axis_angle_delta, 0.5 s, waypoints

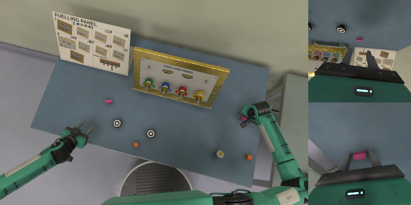R 456 -527 17, -1 0 -100, 65 76 -1, 56. L 456 313 160, 62 -35 -71, 50 87 1, 44. Base. Camera 239 -5 1324, 26 -2 -97, -8 -100 0

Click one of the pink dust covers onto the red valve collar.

right position: 0.0 0.0 0.7; rotation: -0.68 -0.73 0.04 0.4; gripper: 2.8
left position: 0.0 0.0 0.0
base: 0.0 0.0 0.0
